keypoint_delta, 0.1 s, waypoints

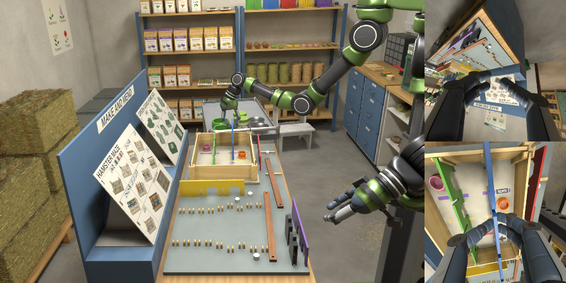R 76 654 1668, 12 99 -10, 99 -12 -4, 0, tips 0 -8 144, 12 8 146, -12 8 146. L 262 495 677, -47 73 50, -67 8 -74, 15, tips 0 17 145, 12 -15 146, -12 -15 146. Base. Camera 1710, -2 40 91, 100 4 0

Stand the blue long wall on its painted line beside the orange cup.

R501509499498500502498500502t500529482i500471482m500470481 L500501499503499505497499498t500499500i500500500m500500500 B500501500
